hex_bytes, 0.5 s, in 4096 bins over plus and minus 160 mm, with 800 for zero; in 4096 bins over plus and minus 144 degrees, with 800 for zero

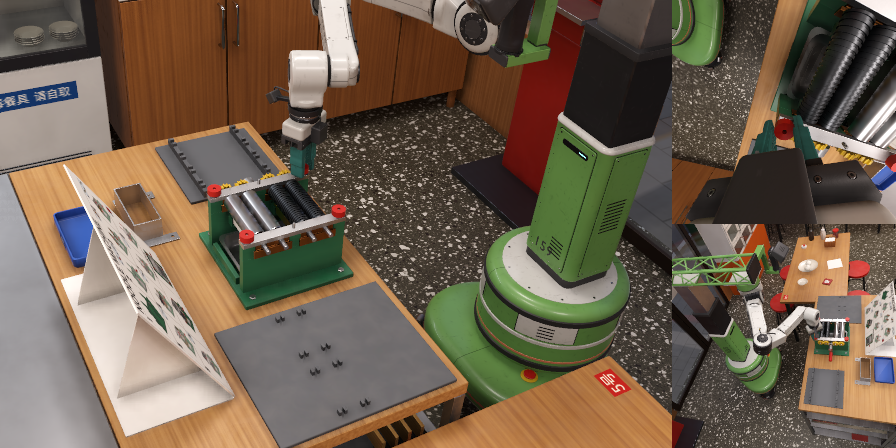R -8 983 1455, 0 100 0, -51 0 -86, 27. Base. Camera 1953, 4 61 79, 100 -6 0

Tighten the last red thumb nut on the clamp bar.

7FE8017F88008019A8FFE800800800
